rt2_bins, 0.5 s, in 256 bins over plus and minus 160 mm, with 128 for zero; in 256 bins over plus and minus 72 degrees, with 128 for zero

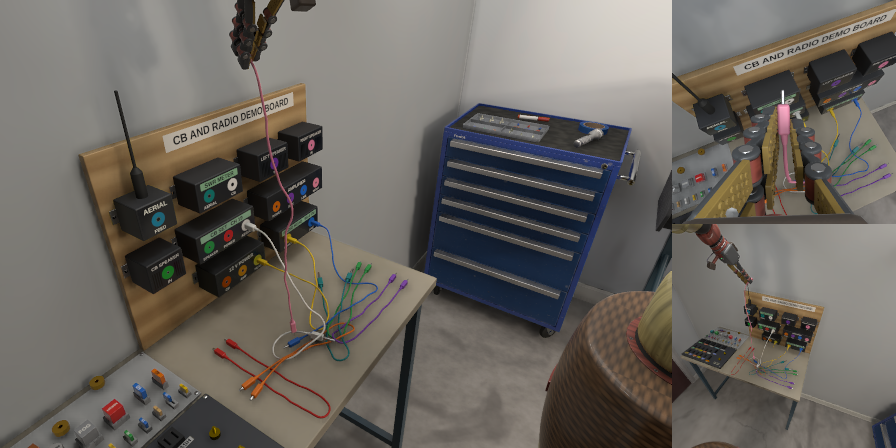R 719 273 624, 61 -15 -78, -25 -97 -1, 10. Camera 158 736 743, 55 -66 -52, -77 -64 1

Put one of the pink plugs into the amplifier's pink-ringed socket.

0 66 58 117 128 128 128 254
